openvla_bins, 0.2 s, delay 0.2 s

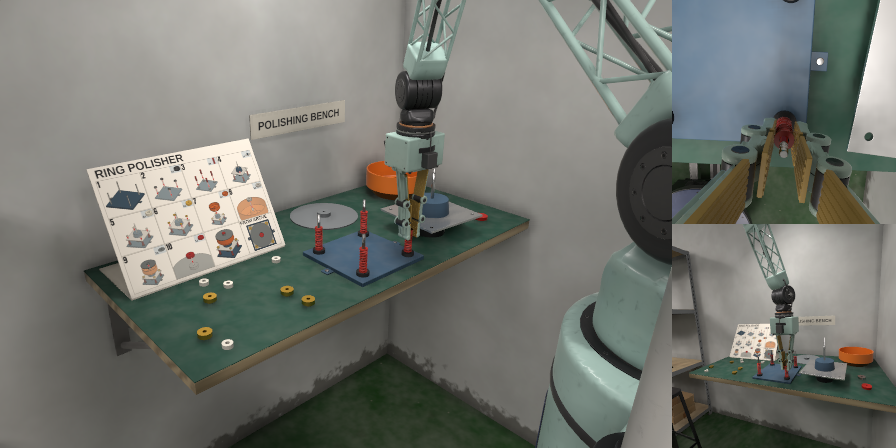R 183 10 1352, -1 92 39, 80 -23 55, 18. Base. Camera 625, 1 -92 -39

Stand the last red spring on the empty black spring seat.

128 128 128 128 128 128 49 128 128 128
